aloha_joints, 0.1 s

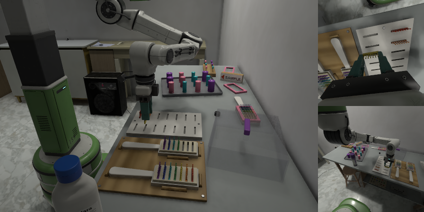R joints -7 66 94 118 -67 -98 -110, 527 -294 929, 0 0 -100, 0 100 0, 42. Torso joints 476. Base. Camera 690 -987 1314, -15 88 -45, 99 15 -3
[-0.121, 1.150, 1.640, 2.061, -1.166, -1.704, -1.923, 0.44, 0.476, 0.000, 0.000, 0.000]

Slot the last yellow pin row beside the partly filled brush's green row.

[-0.075, 1.176, 1.577, 1.926, -1.197, -1.695, -1.826, 0.40, 0.476, 0.000, 0.000, 0.000]
